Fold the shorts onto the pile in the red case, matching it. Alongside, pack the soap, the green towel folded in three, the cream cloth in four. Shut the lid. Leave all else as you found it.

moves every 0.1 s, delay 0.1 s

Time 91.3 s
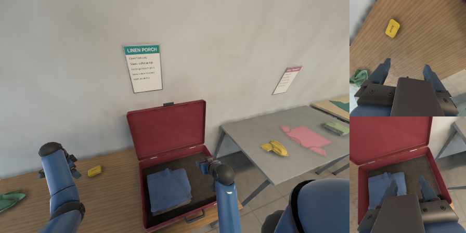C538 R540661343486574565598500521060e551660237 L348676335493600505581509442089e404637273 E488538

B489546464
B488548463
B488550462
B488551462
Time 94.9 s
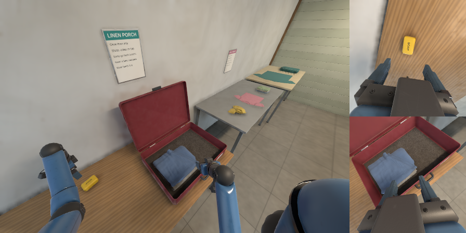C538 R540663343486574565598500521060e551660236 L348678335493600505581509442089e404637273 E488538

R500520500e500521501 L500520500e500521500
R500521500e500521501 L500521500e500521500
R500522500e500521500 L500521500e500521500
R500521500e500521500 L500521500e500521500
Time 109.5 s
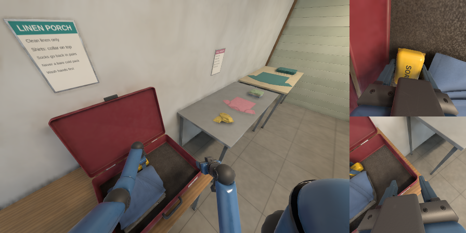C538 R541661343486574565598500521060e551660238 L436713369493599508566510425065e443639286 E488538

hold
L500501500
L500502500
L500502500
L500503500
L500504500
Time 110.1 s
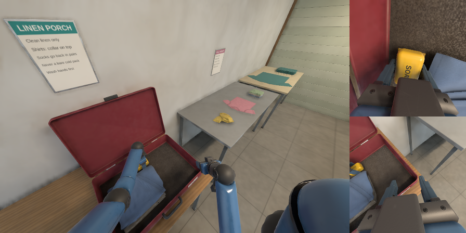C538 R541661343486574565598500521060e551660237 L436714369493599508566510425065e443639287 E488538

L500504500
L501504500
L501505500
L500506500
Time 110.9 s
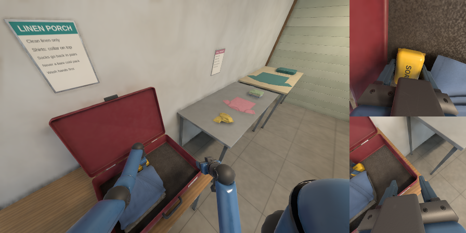C538 R541661343486574565598500521060e551660238 L436717370493600507566510425065e443638288 E488538

hold
hold
hold
hold
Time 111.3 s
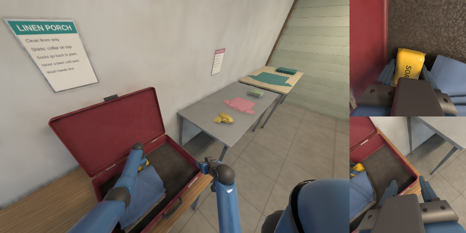C538 R541661343486574565598500521060e551660237 L436716369493599508566510425065e443639287 E488538

L500501500500500500510
L500501500500500500507
hold
hold
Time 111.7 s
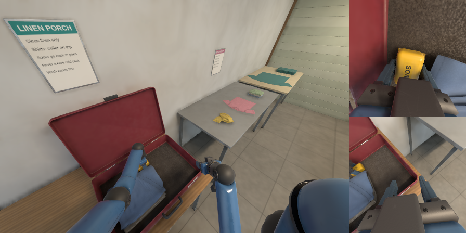C538 R541661343486574565598500521060e551660237 L436716370493599508566510425073e443638288 E488538

hold
hold
L501494499
L501481499
L502471498
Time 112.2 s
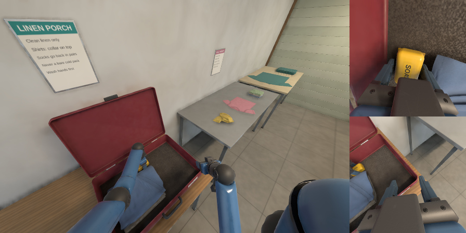C538 R541661343486574565598500521060e551660237 L436714369493599508566510425072e443640286 E488538

L503467497
L503467496
L503466496
L504469494501498501500
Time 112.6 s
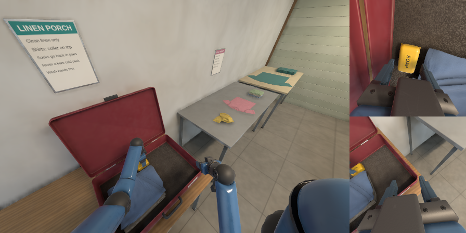C538 R541661343486574565598500521060e551660238 L437699368493599508566511425072e444642283 E488538

L504471493503496502500
L503473490505493502500
L502475485507490503500
L501477480509489504500
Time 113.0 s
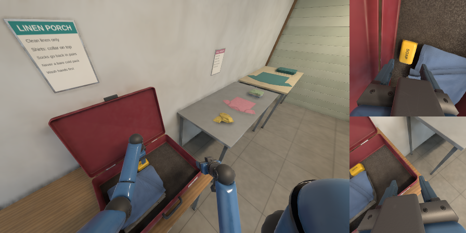C538 R541661343486574565598500521060e551660237 L439686364490599513571517432072e445647277 E488538

L499478476509488504500
L497480474509487504500
L495483474510487505500
L494485476510488503500
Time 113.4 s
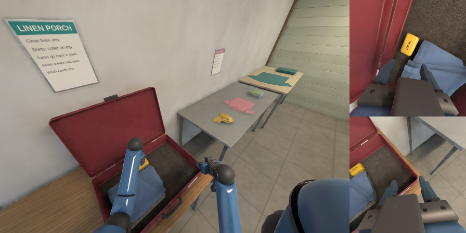C538 R541661343486574565598500521060e551660238 L438676354480595525581530449072e447654264 E488538

L493487478509488498500
L492489479509489494497
L491490480510489492500
L491490480510490492496
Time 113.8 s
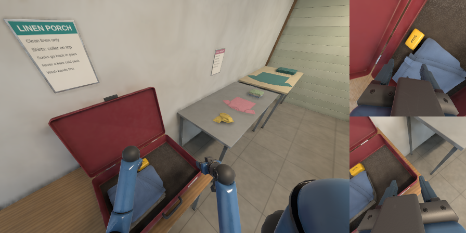C538 R541661343486574565598500521060e551660238 L435670344479591535589533469072e446658253 E488538

L491490480510490492500
L490491480510490492500
L489492480509490493500
L488493480509490493496
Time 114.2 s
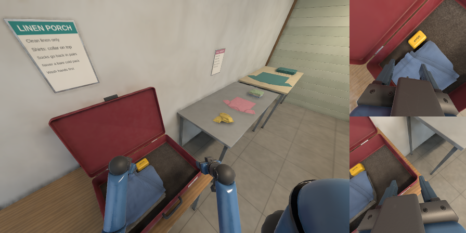C538 R541661343486574565598500521060e551660238 L431666335483587546596525488068e445660241 E488538

L487494481509491493500
L487495482509491493500
L486495483508491493500
L486496483508492494500
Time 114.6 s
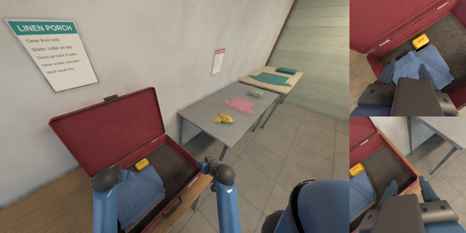C538 R541661343486574565598500521060e551660238 L425663327485582555599515505064e445661229 E488538

L485497484508492494500
L484498484508492494496
L484498485508492494500
L487499488506494496500
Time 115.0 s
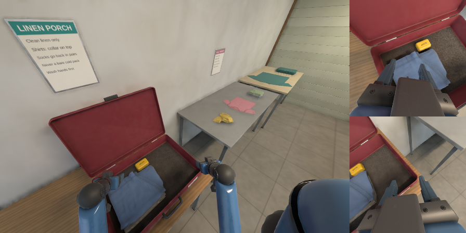C538 R541661343486574565598500521060e551660238 L419661319486576563598504518064e449661218 E488538

hold
hold
L500501501500500500500
L500501500
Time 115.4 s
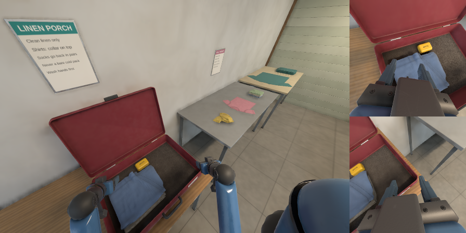C538 R541661343486574565598500521060e551660238 L416661317485574566598501522060e450661216 E488538

hold
hold
hold
hold
B499503506
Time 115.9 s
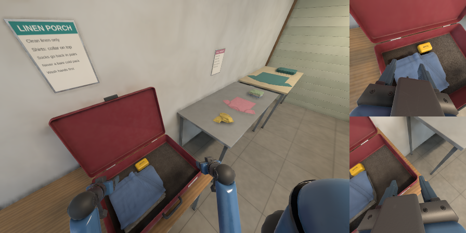C538 R541661343486574565598500521060e551660238 L416661317485574566598500522060e450661216 E488538

B498509518
B496517531
B494523542
B492529552
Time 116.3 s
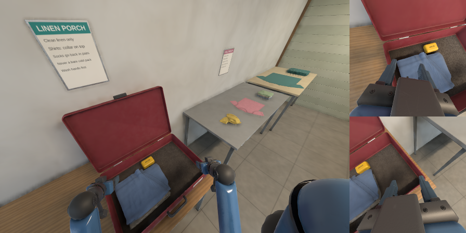C538 R540661343485574565598501521060e550660237 L416660317485574565598501522060e449660215 E488538

B490533561
B489536567
B488538572
B487539575
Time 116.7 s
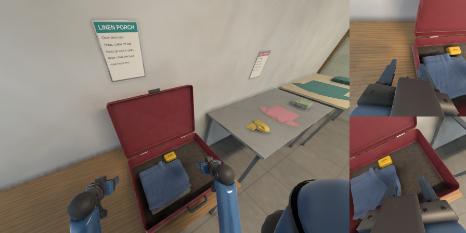C538 R541661343486575565598500521060e551660237 L416661317485574566598500522060e450661216 E488538

B487539576
B488539574
B489537571
B489534565
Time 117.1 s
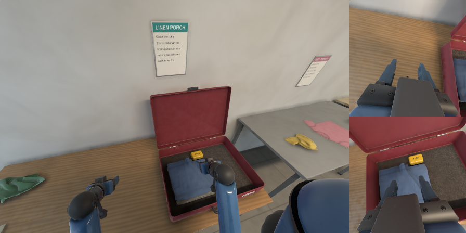C538 R541661343486575565598500521060e552660238 L416661317485574566598500522060e451661216 E488538

B491530557
B493525548
B495519537
B496513525
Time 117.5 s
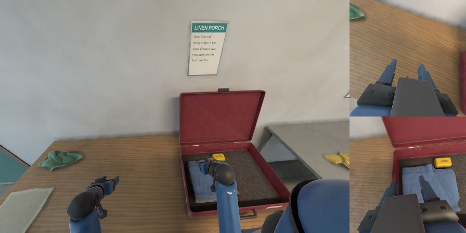C538 R541660343486574565598500521060e552660238 L417661317485574566598500522060e451661216 E488538

B498507513
B500504504
B502506499
B503512499
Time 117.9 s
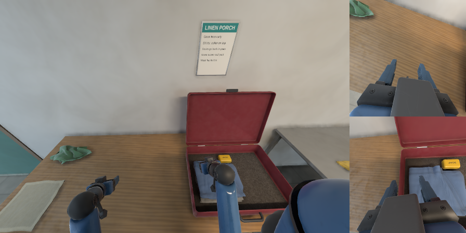C538 R540661343486574565598500521060e550660238 L416660317485574566598501522060e449661216 E488538

B505519500
B506526500
B508532500
B509537500
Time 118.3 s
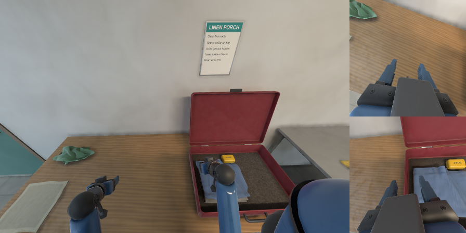C538 R541661343486574565598500521060e551660238 L416661317485574566598500522060e450661216 E488538

B510542500
B511547500
B512551500
B513555500
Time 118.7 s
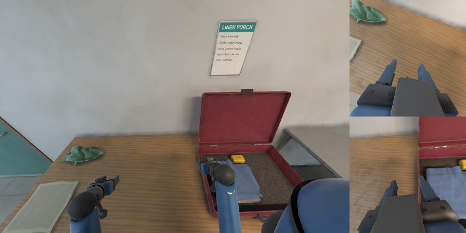C538 R540661343486574565598500521060e550660237 L416660317485574566598501522060e449661216 E488538

B514558499
L499501500 B515562499
B516564500
B516566500
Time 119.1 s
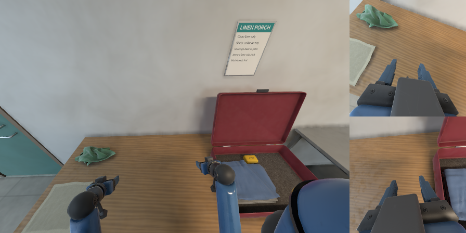C538 R540661343486574565598500521060e551660238 L416661317485574566598500522060e450661216 E488538

B516568500
B516569499
B517569500
B517569500
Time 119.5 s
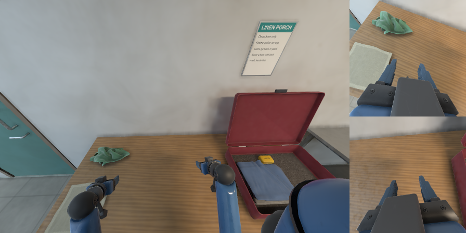C538 R541661343486574565598500521060e551660238 L416661317485574566598500522060e450661216 E488538

B516568500
B516566499
B516564499
B515562500
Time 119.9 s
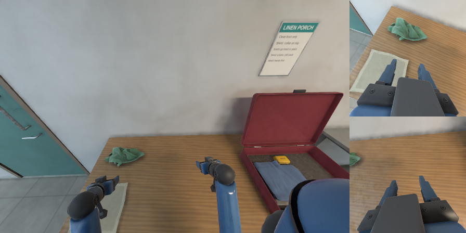C538 R541661343486574565598500521060e551660238 L416661317485574566598500522060e450661216 E488538

B514559500
B513555500
B512551500
B511547500
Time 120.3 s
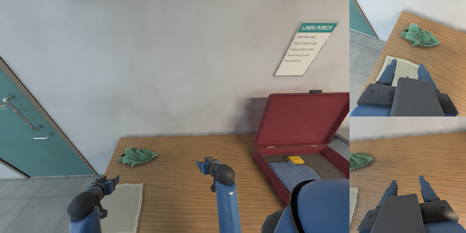C538 R541661343486574565598500521060e552660238 L417661317485574566598500522060e451661216 E488538

B510542499
B509536499
B508531500
B506525500
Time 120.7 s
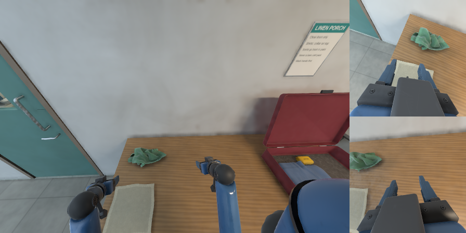C538 R541661343486574565598500521060e552660238 L417661317485574566598500522060e451661216 E488538

B505519500
B503513500
B502507500
hold
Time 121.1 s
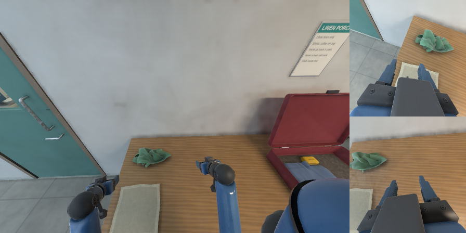C538 R541661343486574565598500521060e552660238 L417661317485574566598500522060e451661216 E488538

hold
hold
hold
hold
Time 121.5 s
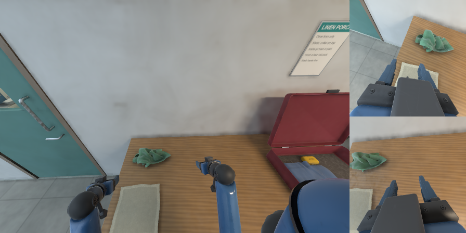C538 R540661343486574565598500521060e551660237 L416660317485574566598500522060e449661216 E488538

hold
E507500
E525500
E544500
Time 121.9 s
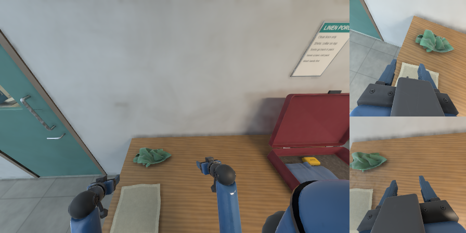C538 R544661342488574566598500518060e552660236 L419661320487574566598500519060e450661218 E490538

E549500
E536500
hold
hold
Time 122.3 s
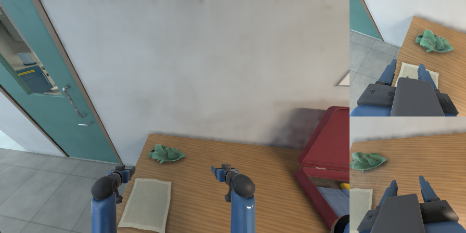C538 R563661333499574567600500501060e552660227 L436661332498574567600500502060e449661226 E500538

hold
hold
hold
hold
R495505505501496497500 L503505504501504503500
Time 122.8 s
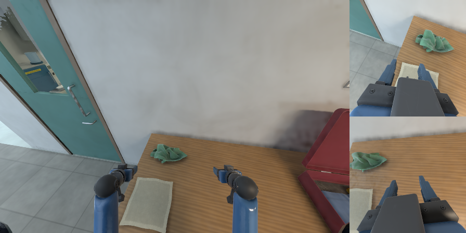C538 R564661332500574567600500500060e552660227 L437661333499574567600500501060e449661227 E500538

R490509511503491494497 L507509508502507506500
R488511513503489492500 L508510510502508508500
R488511512503489492500 L508510510502509508497
R488510513503489492500 L508511510502509508500
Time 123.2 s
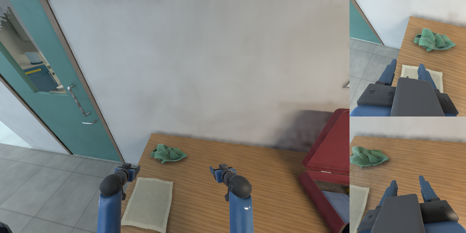C538 R559665337497572570598489515057e553660226 L440664337499572569599511489060e448660226 E500538

R488511513503489493500 L508511509503509508500
R488511513504489493500 L508512510503509508500
R488512513504488492500 L508512510502509508500
R488512513504488491500 L508512511502509509500
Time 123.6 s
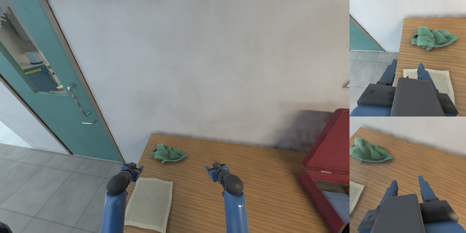C538 R554670343493569572592477531057e554660227 L444669341500569572594524477057e447660226 E500538

R488513513503488491496 L508513511503510509497
R488513514503488491500 L508513511503510508500
R488513514504487492495 L507513511503510509500
R488514514504487492500 L508514512503511509500
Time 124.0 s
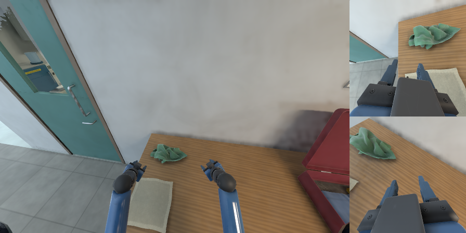C538 R548675349488566574581463546052e555661229 L447675346502567575585538464054e447661227 E500538

R488515514504487491500 L508515512503511509497
R488515514504487490500 L508514512503510510500
R488515514504486491497 L507515513503510510500
R488516514504486491500 L507515513502511510500
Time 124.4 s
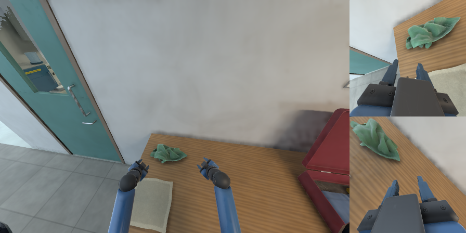C538 R543681355482563575564449558049e555661233 L450681352504564577572551453051e447661229 E500538

R489516514504487490500 L507515512502511509497
R489516514504487490500 L507515512503511509500
R489516514504486491500 L507516512503511510500
R490516513503486491500 L506516513503511510500
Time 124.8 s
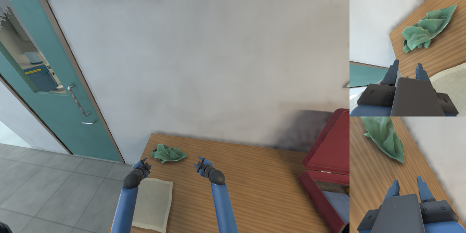C538 R538688362476562575543437565049e555661238 L453688358508562578555563445048e447661233 E500538

R490516513503487491496 L505516513503511509500
R490515513504487491500 L505516512503510509500
R491516512504487491495 L505515512503510509496
R492516512505488491500 L505515512503509509500
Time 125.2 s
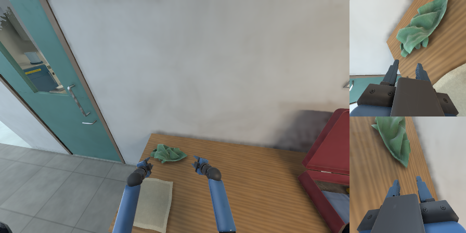C538 R534695367470561573520429568044e554661245 L456694363512560579536572440048e447661237 E500538

R492515512505488491500 L504515511503508510495
R492515511505489492500 L503515511503507510500
R493514511506489492500 L503515511502507509500
R494515510506489492500 L503515511502507509500
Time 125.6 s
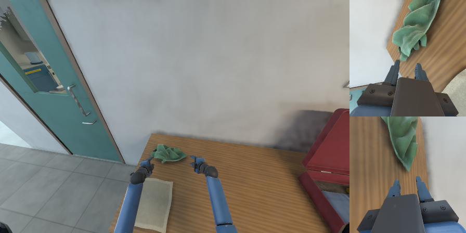C538 R530701373465560572498423563044e554661251 L457701369512559580518578440043e447661242 E500538

R494514511505490492497 L503514511503506509497
R494515510505490493500 L503515510503506509500
R494514510505490493496 L503515510503507509500
R495515509505490493500 L503515510503506508500
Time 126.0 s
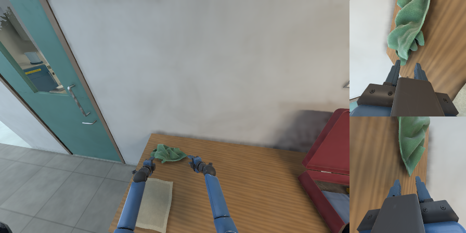C538 R527708377460558571480419555040e554660257 L458707373512557581500582443040e447661247 E500538

R495513509505491493500 L502513509503505507500
R497508505503495496500 L501508506501504505500
R499503501501498498500
hold
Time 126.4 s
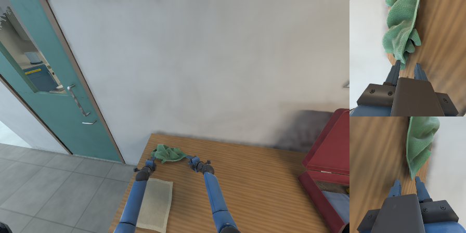C538 R526711380458557570470418549040e554659261 L459711376513556582491583445040e447661250 E500538

hold
hold
hold
hold
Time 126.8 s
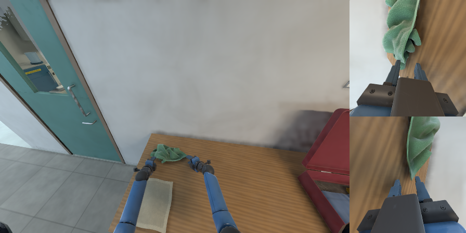C538 R526711380458557570470418549040e554659261 L459710376513556582491583444040e447661250 E500538

R501501500
hold
hold
hold
R498502503 L501502503501500500497
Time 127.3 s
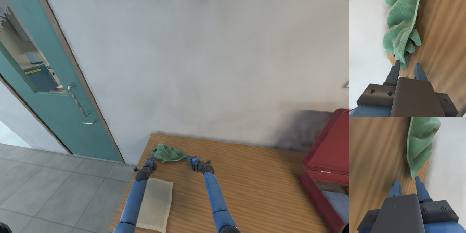C538 R526711380458557570470418549040e554659261 L459710376513556582491583444040e447661250 E500538

R496503506 L502503506501500500496
R494503509500500501500 L502504509
R493503511 L502504511
R491504513 L503504514500500500497
